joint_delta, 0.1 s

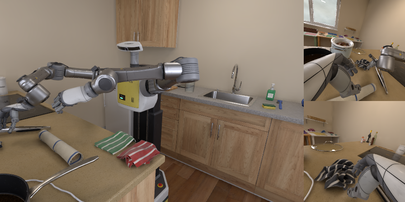R joints 95 35 -84 66 -128 89 -54, 813 -139 1002, 42 2 -91, 38 -91 16, 46, tips 13 20 134, 25 82 135, 6 82 136, -12 83 131. L joints 102 80 -91 114 118 -24 53, 652 156 1151, -13 -76 -64, -99 17 0, 34, tips 15 -26 134, 25 -76 135, 7 -76 135, -11 -76 131. Torso joints 664. Base. Camera 1016 893 1400, -77 -58 -28, -61 79 4

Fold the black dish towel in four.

R488473503463492514558500t500500500i500500500m500499500r500500500 L500500500500500500500501t500501500i500500500m500500500r500500500 B500500500
